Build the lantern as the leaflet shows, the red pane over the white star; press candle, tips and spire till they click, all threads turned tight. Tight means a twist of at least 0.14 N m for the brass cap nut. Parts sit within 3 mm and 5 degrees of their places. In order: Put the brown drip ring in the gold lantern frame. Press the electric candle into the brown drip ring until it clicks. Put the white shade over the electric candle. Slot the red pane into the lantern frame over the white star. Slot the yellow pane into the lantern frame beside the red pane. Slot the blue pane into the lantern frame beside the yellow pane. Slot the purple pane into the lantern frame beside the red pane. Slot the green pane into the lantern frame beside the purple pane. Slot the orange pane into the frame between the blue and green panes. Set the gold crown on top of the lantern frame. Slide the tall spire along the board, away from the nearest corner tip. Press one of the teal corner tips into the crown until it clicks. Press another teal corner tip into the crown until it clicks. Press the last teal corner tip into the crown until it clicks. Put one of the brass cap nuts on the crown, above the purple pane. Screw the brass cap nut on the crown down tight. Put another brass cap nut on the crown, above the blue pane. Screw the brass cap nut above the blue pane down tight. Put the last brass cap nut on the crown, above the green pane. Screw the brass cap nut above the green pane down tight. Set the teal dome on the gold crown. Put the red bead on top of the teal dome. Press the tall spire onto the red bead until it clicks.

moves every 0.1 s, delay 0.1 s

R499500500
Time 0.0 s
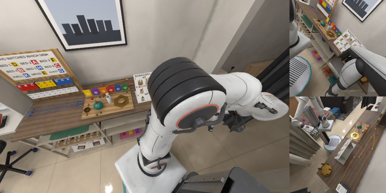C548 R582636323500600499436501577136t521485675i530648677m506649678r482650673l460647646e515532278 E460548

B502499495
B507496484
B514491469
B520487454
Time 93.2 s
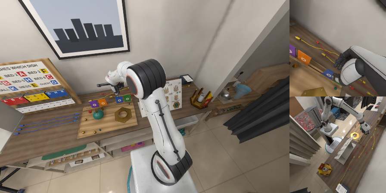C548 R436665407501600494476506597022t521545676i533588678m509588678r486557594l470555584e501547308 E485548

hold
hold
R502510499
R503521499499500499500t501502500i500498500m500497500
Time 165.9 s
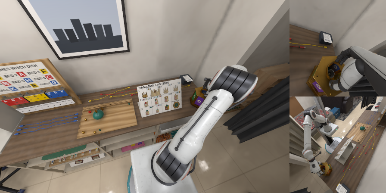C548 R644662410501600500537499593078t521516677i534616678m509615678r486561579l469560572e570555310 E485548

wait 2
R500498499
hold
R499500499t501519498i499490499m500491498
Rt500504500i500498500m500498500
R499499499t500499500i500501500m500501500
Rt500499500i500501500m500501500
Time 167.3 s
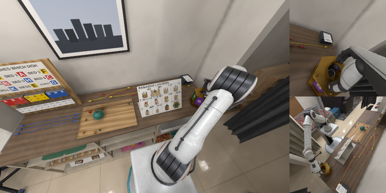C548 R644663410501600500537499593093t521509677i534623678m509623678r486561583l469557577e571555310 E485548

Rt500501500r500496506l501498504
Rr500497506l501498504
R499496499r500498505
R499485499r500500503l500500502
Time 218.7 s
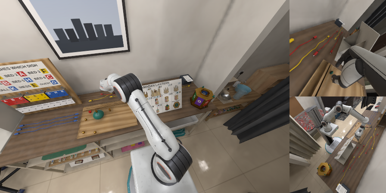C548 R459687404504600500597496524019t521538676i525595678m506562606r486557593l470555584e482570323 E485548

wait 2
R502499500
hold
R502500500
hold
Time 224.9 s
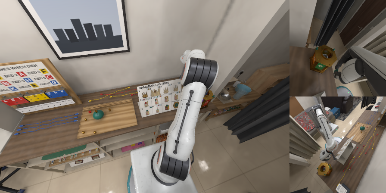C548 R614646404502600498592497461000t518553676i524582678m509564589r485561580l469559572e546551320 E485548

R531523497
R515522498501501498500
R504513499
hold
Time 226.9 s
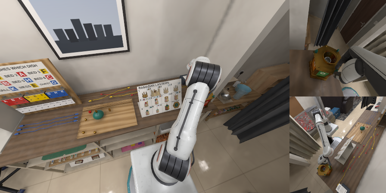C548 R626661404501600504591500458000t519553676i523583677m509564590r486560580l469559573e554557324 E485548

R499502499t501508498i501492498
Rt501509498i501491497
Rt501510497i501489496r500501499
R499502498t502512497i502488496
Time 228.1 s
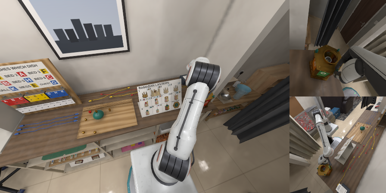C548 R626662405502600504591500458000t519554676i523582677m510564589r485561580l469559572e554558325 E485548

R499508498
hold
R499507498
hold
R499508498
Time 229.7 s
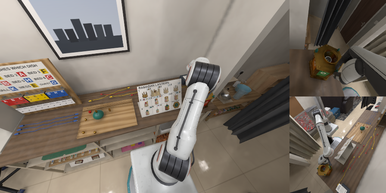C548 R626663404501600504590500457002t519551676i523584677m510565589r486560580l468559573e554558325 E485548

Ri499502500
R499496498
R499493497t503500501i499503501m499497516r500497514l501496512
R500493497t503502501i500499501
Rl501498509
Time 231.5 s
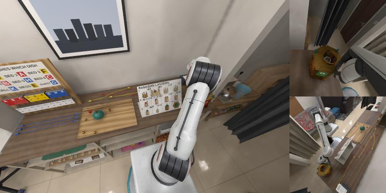C548 R626661404501600504590500457000t521553676i523580678m509562596r486558586l470557577e554557324 E485548

R499509499m500500496r500501496l500501497
R499509499m500501496
Rr499502498l500501498
hold
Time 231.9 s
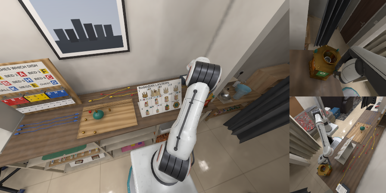C548 R626662404502600504590500457000t520553676i523580677m509563591r486559581l469558573e554557324 E485548

hold
R500505498t501506498i501494498
R500501499t500499500i500499500r500499500l500500501
R499498499i500501500
R498494499t500499500i500502500
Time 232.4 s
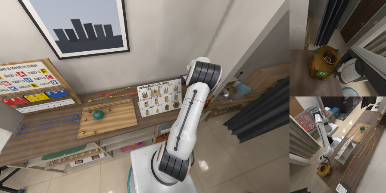C548 R626661404501600504590500457000t520552676i523581678m509563590r486560580l469559572e554557324 E485548

R495484497t500498500i500502500
R488476495500499500500t500497500i499503500
R468481489500497500500t500491500i498509500m500498504r500499505l501499502
R449489483500496500500t501489500i499511500m500496506l502496505
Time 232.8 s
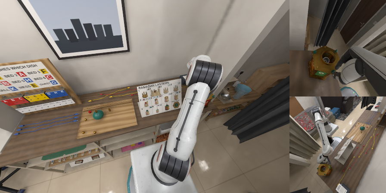C548 R624656403501600504591500458002t520550676i523583678m509563590r486559580l468559573e552554321 E485548

R439493479499495500500t501490500m500499510l501498504
R438492478499495500500i500505500m500500506r500499507l501498508
R438493478499495501500i499502500m500500505
R438494479499495501500m500500503r500499506l501500505
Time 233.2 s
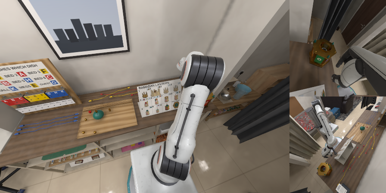C548 R600652395502600504594500465018t521538676i522595678m509561599r486558587l469556579e541543310 E485548

R438495479498495501500m500500503r500500503
R438496479498495501500m500501503r500500502l500500501
R439498479499495502500
R438501479499495502500m499501502
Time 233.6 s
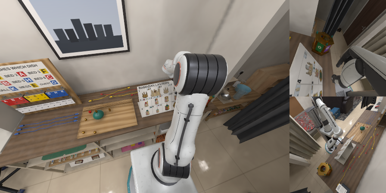C548 R573650387502600503596499472019t521538676i521596678m509560603r486557593l470556584e531537298 E485548

R438505479498495502500m499501502
R437508479498495502500
R440511479499495501500m500501501
R441514480499495502500
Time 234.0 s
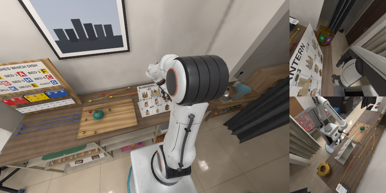C548 R545652378502600503598499479020t521538676i521596678m509561605r486557593l469555584e525535291 E485548

R440516480499495502500
R441515480499494502500
R440514480499494502500
R440514480498495502500
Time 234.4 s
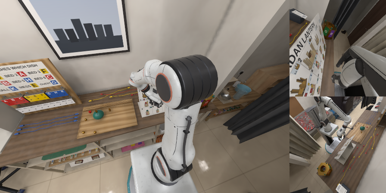C548 R519658370502600503599498488020t521538676i521596678m509562605r486557593l469555584e519535290 E485548

R440514480498495502500
R441512480499495502500
R439511480499495502500i500499500
R439511480499494502500
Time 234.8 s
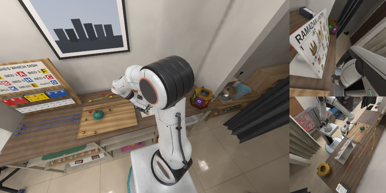C548 R493664361502600502600498495020t521538676i521596678m509562605r486557593l469555584e510538292 E485548

R439511480499494502500
R440511480499495502500i500499500
R440511480499495502500m499500500
R440511481499495503500
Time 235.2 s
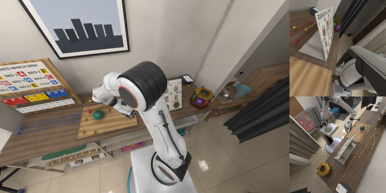C548 R466669352502600502600498503020t521538676i522596678m509562605r486557593l469555584e496543294 E485548

R439511480499494503500
R439510480499494502500
R440510480499495502500i501500500
R440511481499495502500
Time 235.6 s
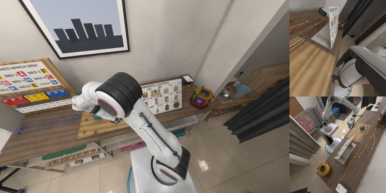C548 R439673344502600501599498511019t521538676i522595678m508562605r486557593l469555584e481551294 E485548

R439511481499494502500t500500501
R440511481499494502500
R440512480499494502500
R445513482500495502500
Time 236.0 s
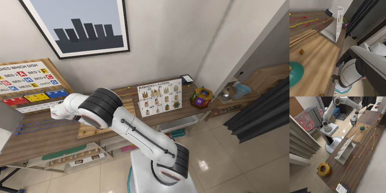C548 R413678335502600500598498518020t521537677i523595678m508562605r486557593l469555584e465565292 E485548

R462517487500497502500
R481520494500498503500
R493513499i499500500
R498504500
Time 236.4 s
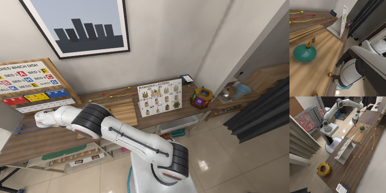C548 R397685330502600500597498523019t521538677i523595678m508562605r486557593l469555584e455579290 E485548

hold
R501499500
hold
hold
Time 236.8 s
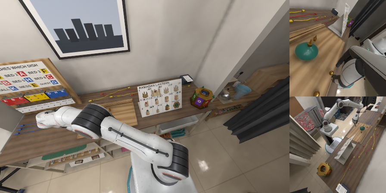C548 R396686330500600500597500524020t521538677i523595678m508562605r486557593l469555584e455579290 E485548

R502499500
R502499501
hold
hold
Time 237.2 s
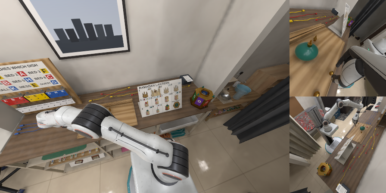C548 R396686330500600500597500524020t521538677i523595678m508562605r486557593l469555585e455579290 E485548

Ri501500500m499500500
hold
R502506499
R502517498500499499500
R501524498t500506500i499497500
R500523499
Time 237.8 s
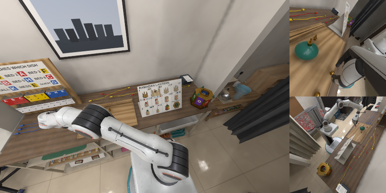C548 R396690330501600500597500524019t521538677i524595678m507562605r486557593l469555584e454581290 E485548

R501516500t500506500i500497500
Rt500505500i500496500
R501500500t500505500
Rt500505500i500496500
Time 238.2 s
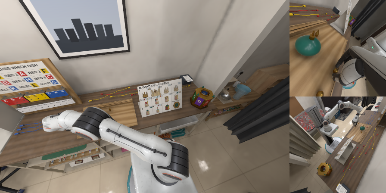C548 R396697330501600500597499525011t521545677i524592678m507561605r486557593l469555585e452585291 E485548

Rt500506500i501495500m499500501
Rt500507499i501495500
Rt500507499i501495500
Rt501505498i500496498m500501500
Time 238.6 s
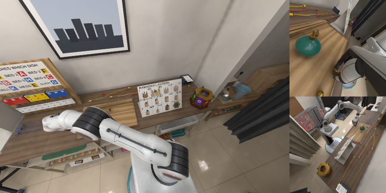C548 R396697330500600500597500525004t521549678i525588679m507561605r486557593l469555585e452584291 E485548

Rt501511496i500490496m501501497r500501497l501501497
R503494500t502518494i501484494m501500495r500500496l501501496
R506481501t502519494i501484495r500500496
R519475506500501500500i501484495m501500495r500500496l501501496
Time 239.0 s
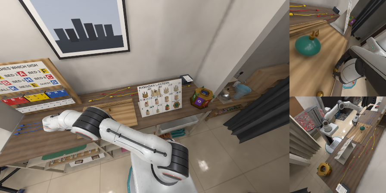C548 R396697330501600500597499525002t520551676i524586678m507562603r486557591l470556582e453584291 E485548

R540479513500502499500m501500496r500500496
R555485518500503499500t504518495m501500496r500501496l501501497
R561486520500503500500i501483495m501500496r500501496l500501497
R562486520500503499500
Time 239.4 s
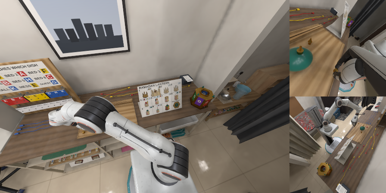C548 R411688335500600500597500522001t520551676i524586678m509562597r486557586l470557578e462569292 E485548

R560486520m500500496r500501496l500501497
R561486521500503498500t503517494m500500496l500501497
R560486520
R562486520501503498500t502517494m500501497r499502498
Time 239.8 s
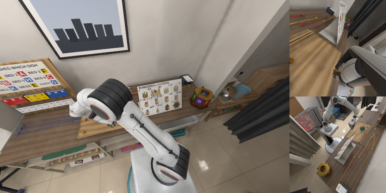C548 R437683344500600499598501519002t521551677i523586678m509562592r486559581l469559574e477554295 E485548

R562487520501503498500
R560487520500503499500
R561487520500503498500
R562487520501503498500
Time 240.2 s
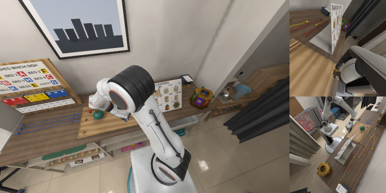C548 R463677352499600499599501515002t521551676i522586678m509563589r486560580l469559573e493545295 E485548

R561488519501502498500
R561488518501503498500
R562488518501503498500
R561489518501502498500
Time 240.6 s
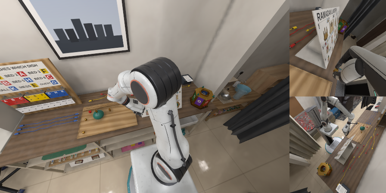C548 R490672361499600499599501511002t521551676i522587678m509563589r486560580l469559573e507539294 E485548

R563489517501503498500
R563490516501503498500
R562490516501503498500t501517495i503482494m500501500r500501499
R562491516
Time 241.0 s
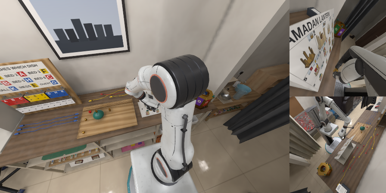C548 R517668368499600499600501508002t521551676i522587678m509563589r486560580l469559573e518536291 E485548

R562491515501502498500
R564491514501503498500
R565492514501503498500
R564493513501503498500
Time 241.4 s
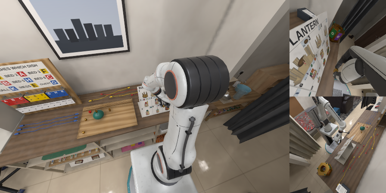C548 R544665374499600499600501504003t519551677i523586678m509564589r486561579l469559573e526535289 E485548

R565493513501503498500
R563493512501503497500
R563493511501503497500
R564494511
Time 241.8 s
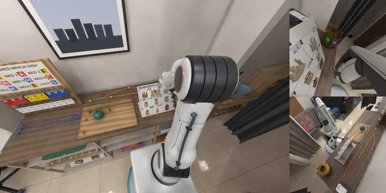C548 R571662379499600499600501500003t519551677i523586678m509564589r486561579l469559573e531535292 E485548

R564494511501502498500
R565494512501503498500
R563493511501503498500
R565493511501503498500
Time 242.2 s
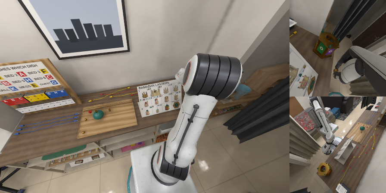C548 R599660383499600499600501497003t519551677i523586678m509564589r486561579l469559573e539538298 E485548

R564493511501503498500
R563490512
R558485513501502497500
R546488511501502497500
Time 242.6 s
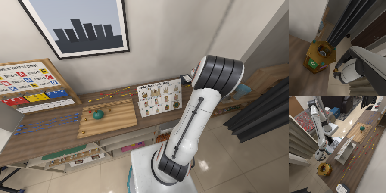C548 R627657388499600499600501493003t519551677i523586678m509564589r486561579l469559573e550543306 E485548

R528502507
R514509503501501498500
R505505501
hold
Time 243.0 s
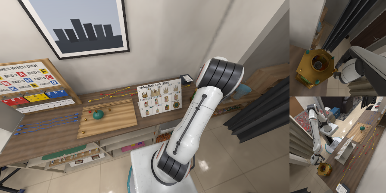C548 R641657391500600499600500491003t519551677i523586678m509564589r486561579l469559573e556548311 E485548

R499498500500500499500t505517495
R499499500
hold
hold
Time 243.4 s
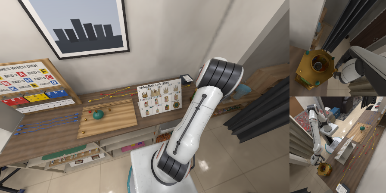C548 R641657391501600499600499491003t520551677i523586678m509564589r486561579l469559573e557548311 E485548

hold
R498499498
hold
hold
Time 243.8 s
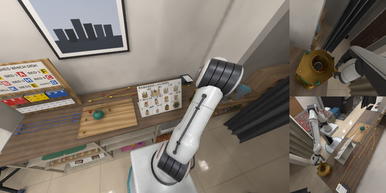C548 R641657391501600499600499491003t520551677i523586678m509564589r486561579l469559573e556548311 E485548

R499498500
hold
R499499499
R499501499
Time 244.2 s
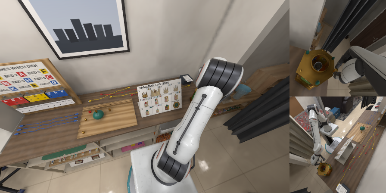C548 R641657391501600499600499491003t520551677i523586678m509564589r486561579l469559573e556548311 E485548

R499503499
R499505499
R499505499
R498505499t502517495
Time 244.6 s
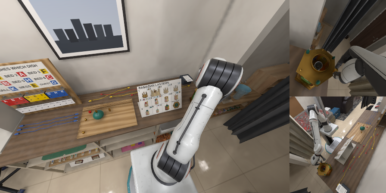C548 R641658391501600499600499491003t520551677i523586678m509564589r486561579l469559573e557549311 E485548

R498504499
R499504499
R500505499
R499505499
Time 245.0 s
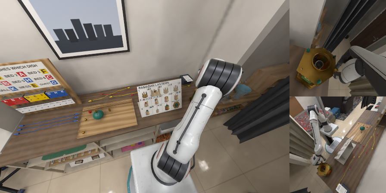C548 R640661391501600499600499491003t519551677i523586678m509564589r486561579l469559573e557549312 E485548

hold
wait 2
Rt501509497i501492497m500500501r500500501l500500501
Rt500497500i501503500m500500503r500499502l500499502
Rt499496500i502504500m500499504r500499503l501499503
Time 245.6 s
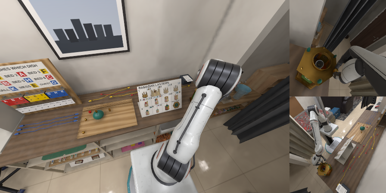C548 R640662391501600499600499491003t519550677i523586678m509564589r486561580l469559573e557550312 E485548

R500499499t494498500i506502500m500499504r500499503l501499503
Rt488503500i510498500m500500503r500500503l501500503
Rt486507500i512493500m500500503
Rt491509500i509492500r500500502
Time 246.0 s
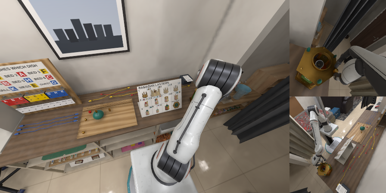C548 R640662391501600499600499491006t512548677i530588678m509563594r486559584l469558576e557550312 E485548

Rt499509499i502492499m500500502l500499501
Rt507511499i496490498r500499502l500499501
Rt511512499i493488497l501500501
Rt512507500i495493498m500500501l501500501
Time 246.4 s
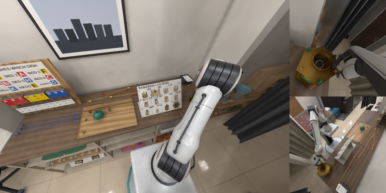C548 R640662391501600499600499491000t505557677i537578677m509563597r486559586l469557578e557550312 E485548

Rt512507500
Rt513507499i497494497
Rt513508498i495493497m500500501l500500501
Rt514508497i494492496r500500501
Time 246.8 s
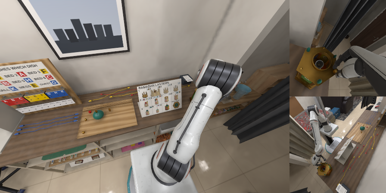C548 R640662391501600499600499491000t507556678i534579678m509563598r486559587l470557579e557550312 E485548

Rt514510497i494491496
Rt513512496i495490496
Rt512513496i496489496
Rt511514495
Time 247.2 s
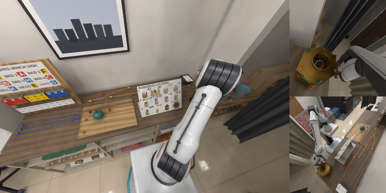C548 R640662391501600499600499491001t514551678i526584678m509563599r486559588l469557580e557550312 E485548

Rt504500499i498502499
Rt502497499i499505499
Rt501496500i500505500
Rt497498500i504503501
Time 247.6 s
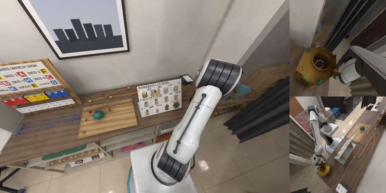C548 R640662391501600499600499491006t520548677i522587678m509563599r486559588l469557580e557550312 E485548

Rt490502500i509499501
Rt485507500i513494500
Rt486509500i512491500
Rt494509499i506492499
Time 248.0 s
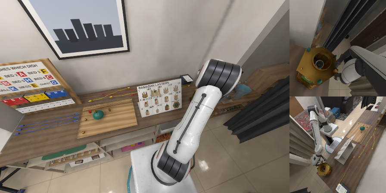C548 R640662391501600499600499491005t510549677i532587678m509563599r486559588l469557580e557550312 E485548

Rt504510499i499491498
Rt511512499i494489497
Rt512511499i494489497
Rt512507500i496494498
